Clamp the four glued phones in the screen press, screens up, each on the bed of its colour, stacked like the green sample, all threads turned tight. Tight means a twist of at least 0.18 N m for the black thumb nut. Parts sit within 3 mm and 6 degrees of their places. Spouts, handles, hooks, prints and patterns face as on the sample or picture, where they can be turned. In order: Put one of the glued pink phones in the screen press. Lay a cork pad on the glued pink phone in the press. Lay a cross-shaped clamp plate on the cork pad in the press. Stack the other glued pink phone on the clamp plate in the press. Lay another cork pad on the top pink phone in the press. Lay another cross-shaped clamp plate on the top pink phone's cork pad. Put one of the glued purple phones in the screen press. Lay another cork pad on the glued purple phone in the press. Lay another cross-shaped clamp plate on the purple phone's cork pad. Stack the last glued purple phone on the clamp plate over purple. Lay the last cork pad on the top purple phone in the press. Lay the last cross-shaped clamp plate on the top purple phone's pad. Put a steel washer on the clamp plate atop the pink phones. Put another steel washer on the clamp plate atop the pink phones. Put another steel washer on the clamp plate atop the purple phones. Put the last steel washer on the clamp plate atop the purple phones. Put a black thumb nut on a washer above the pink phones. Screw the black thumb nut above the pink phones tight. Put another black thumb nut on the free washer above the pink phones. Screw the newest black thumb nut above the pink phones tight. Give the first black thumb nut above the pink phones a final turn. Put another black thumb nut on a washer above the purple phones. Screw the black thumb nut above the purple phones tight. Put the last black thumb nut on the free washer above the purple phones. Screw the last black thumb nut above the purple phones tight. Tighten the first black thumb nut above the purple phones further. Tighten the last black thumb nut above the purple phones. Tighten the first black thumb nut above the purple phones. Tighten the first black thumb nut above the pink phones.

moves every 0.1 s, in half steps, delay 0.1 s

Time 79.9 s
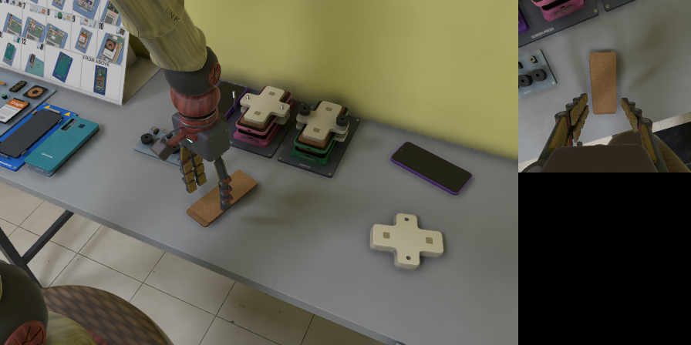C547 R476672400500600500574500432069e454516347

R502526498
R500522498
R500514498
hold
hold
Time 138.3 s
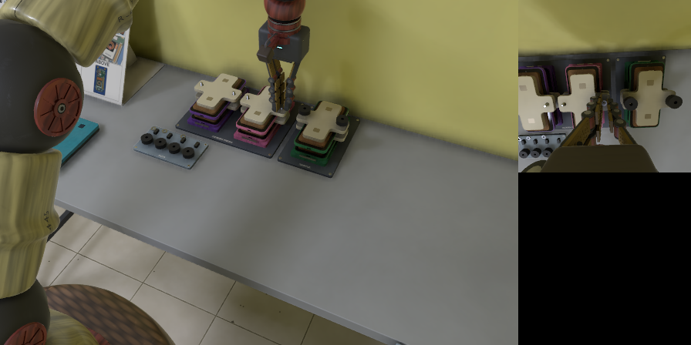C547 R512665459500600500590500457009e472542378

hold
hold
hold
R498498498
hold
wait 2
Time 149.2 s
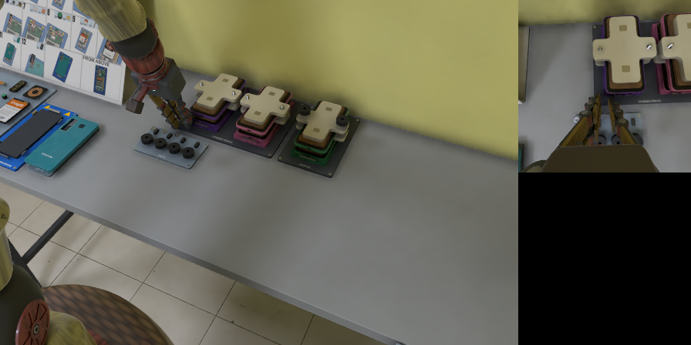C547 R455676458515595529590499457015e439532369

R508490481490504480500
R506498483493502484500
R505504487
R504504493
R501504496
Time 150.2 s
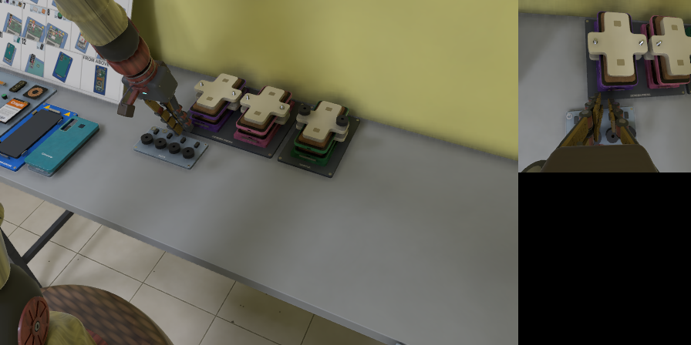C547 R455677455527593523588485455014e435534369

R491498502
hold
hold
hold
R498498500
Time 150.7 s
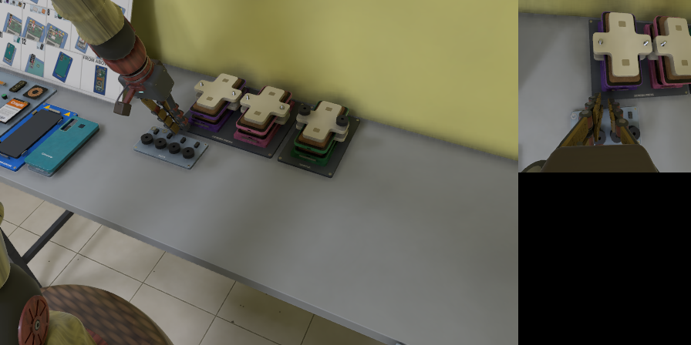C547 R454677455527593523588485455014e434534369

R497498504
R493498507
R493498505
R494498501
hold
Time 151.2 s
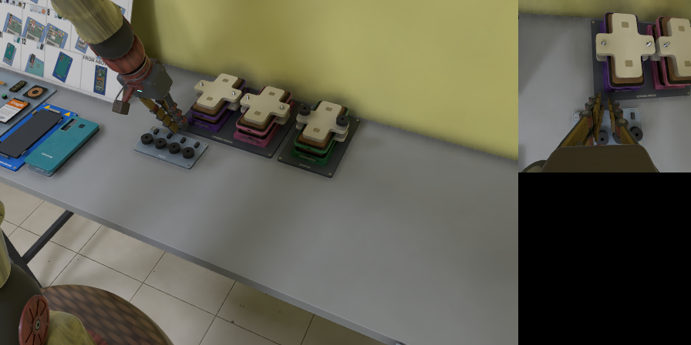C547 R452677457527593523588486455014e434535370

R500496498
hold
hold
hold
hold
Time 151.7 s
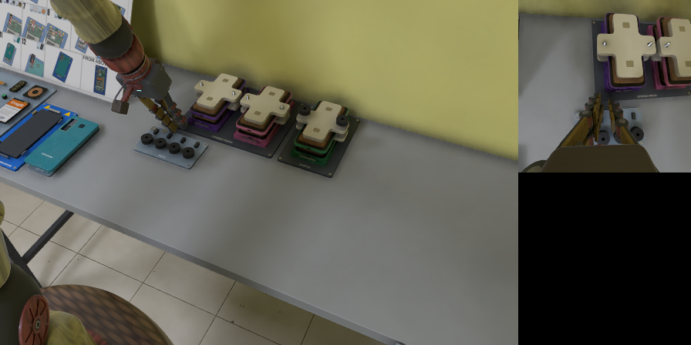C547 R452677457527593523588486455014e434535370

R503498496
R505496495
R507498493
R509496494
R507494495
R505490497
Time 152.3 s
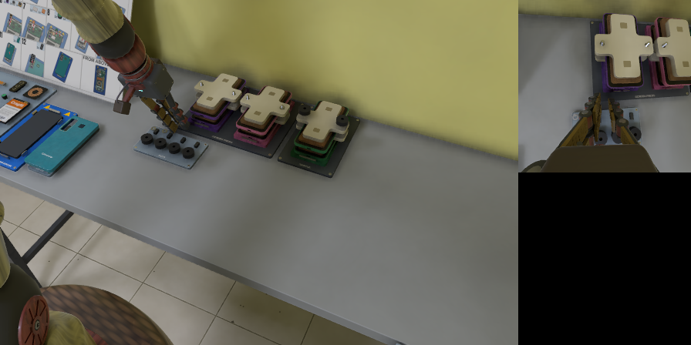C547 R453677456527593523588486455015e434535370

R504490501503500507500
R505492505505498513500
R507498506509496518500
R505502505511496518500
R503498505507498514500
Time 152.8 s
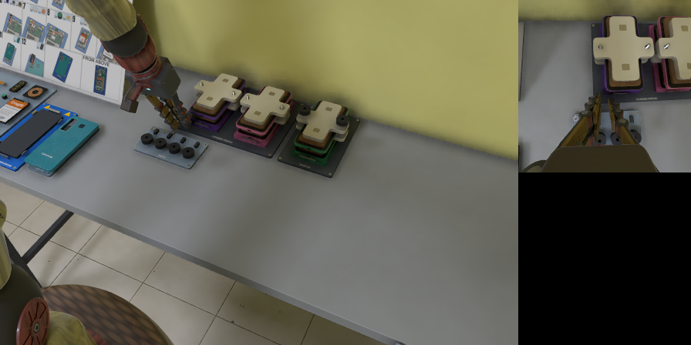C547 R455676457518594527590495457015e437533369

hold
hold
hold
R501498496
hold
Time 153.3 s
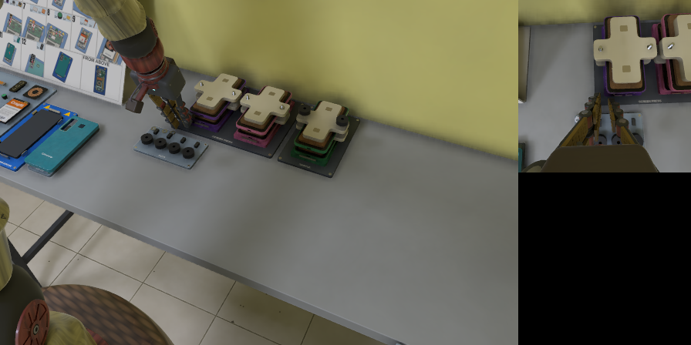C547 R455676458514595529590500457015e439532369

hold
hold
R501498496507500497500
R500502498511500494500
R499506496511500496500
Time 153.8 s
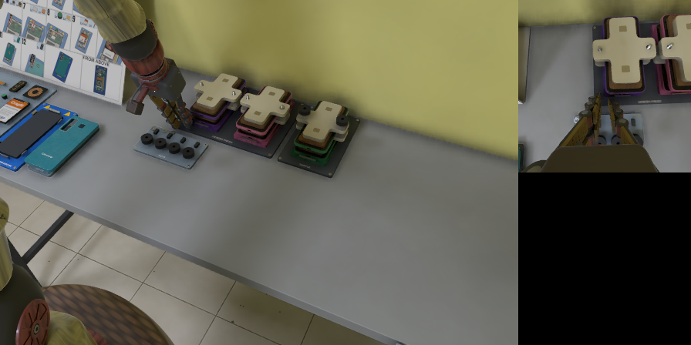C547 R455677458515594532590500457015e439532369

R498506498
R499502496
R497500493
R496496489
R496496489
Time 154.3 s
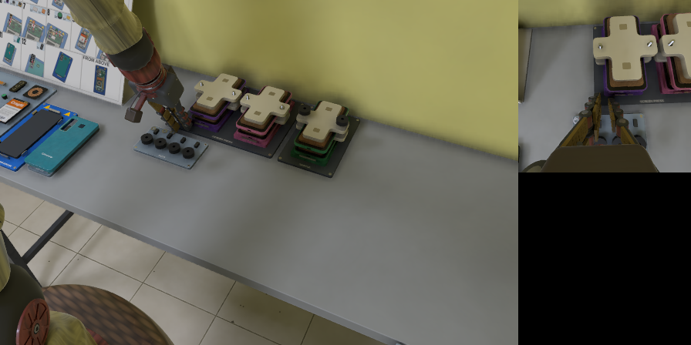C547 R454678458516592535590501457015e439534367

hold
hold
R500498492
hold
R500496492
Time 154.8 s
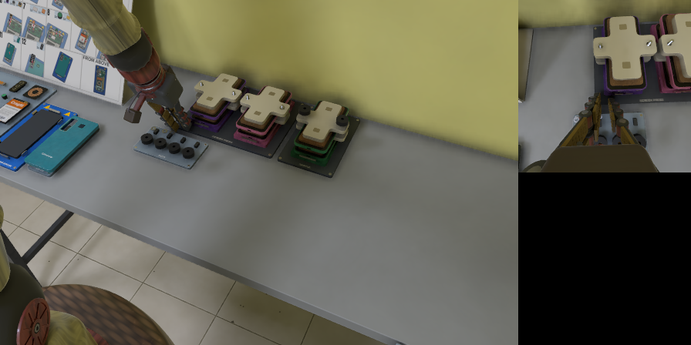C547 R454678457516592535590501457015e438533366

R499494494
R499494494
R499494494498500500500
R501494494489500504500
R503494496480500508500
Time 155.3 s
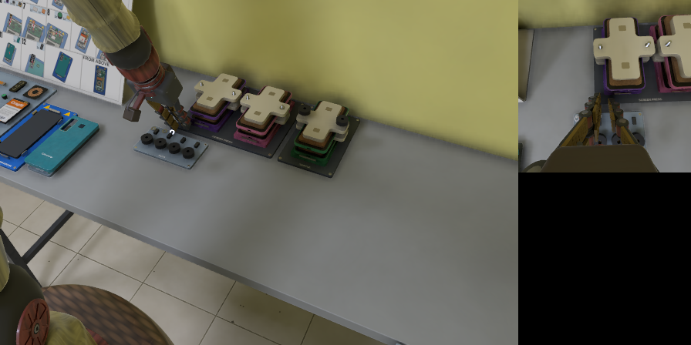C547 R454677457516592535590500457015e438533366

R502498500475500511500
R500498502477500512500
R498494498486500509500
R497492493
R498496489
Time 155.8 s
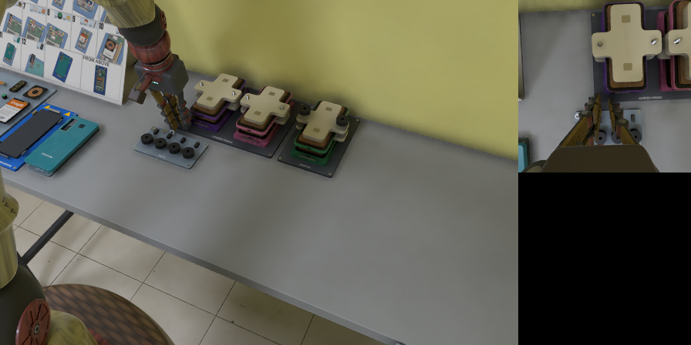C547 R454677457508598518590500457015e441532373

R498500491
R499500494
R499498496
hold
R499496496
